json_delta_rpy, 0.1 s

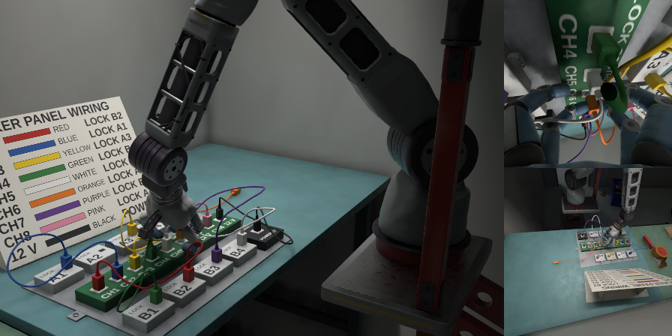R 734 157 31, 24 -48 -85, 97 13 20, 46, tips 18 -30 130, 18 31 129, -18 20 147, -18 -7 141. Base. Camera 50 986 533, 50 -81 -31, -85 -53 1

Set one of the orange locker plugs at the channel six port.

{"arm": {"position": {"x": 0.0, "y": -0.2, "z": -0.3}}}
